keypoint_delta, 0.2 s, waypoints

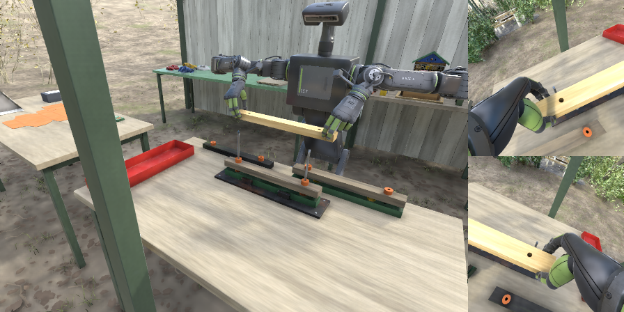R 32 346 1083, 25 95 -17, -59 1 -81, 38, tips 15 19 124, 24 72 125, 9 72 125, -10 43 56, -22 42 51. L 335 345 863, -25 95 18, 60 0 80, 38, tips 15 -18 125, 22 -71 125, 3 -71 125, -10 -43 56, -22 -42 51. Base. Camera 1399, 0 45 89, 100 0 0

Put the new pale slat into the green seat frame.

R482502472491500487508500511t512556470i497470489m496470486r500500500l500500500 L480502473491500488510500512t513443469i498530489m502530486r500500500l500500500 B500500500
